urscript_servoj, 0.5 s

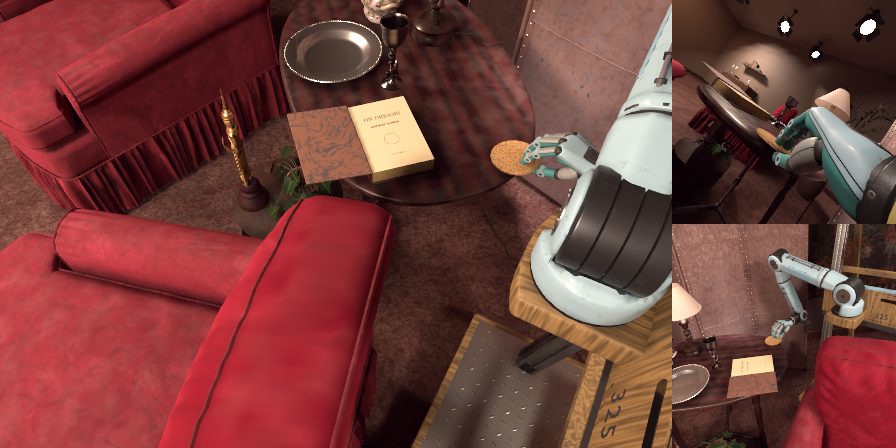R joints 89 71 -15 126 -93 -102 -17, 392 -407 616, 77 -7 -64, 64 -5 77, 9, tips 15 35 124, 21 59 125, 4 60 126, -13 56 123, -28 56 109. Torso joints 462. Camera 341 369 1413, 33 -47 -82, -86 -51 -6
servoj([1.5568, 1.2405, -0.2669, 2.1930, -1.6167, -1.7718, -0.2922])
rq_move(230)
set_thumb([0.015, 0.035, 0.124])
set_index([0.021, 0.059, 0.125])
set_middle([0.004, 0.060, 0.126])
set_ring([-0.013, 0.056, 0.123])
set_little([-0.028, 0.056, 0.109])
set_torso([0.462])

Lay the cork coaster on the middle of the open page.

servoj([1.5829, 1.1729, -0.2379, 2.2358, -1.6322, -1.7225, -0.2616])
rq_move(255)
set_thumb([0.016, 0.049, 0.120])
set_index([0.021, 0.052, 0.123])
set_middle([0.004, 0.054, 0.123])
set_ring([-0.012, 0.051, 0.121])
set_little([-0.027, 0.055, 0.109])
set_torso([0.461])
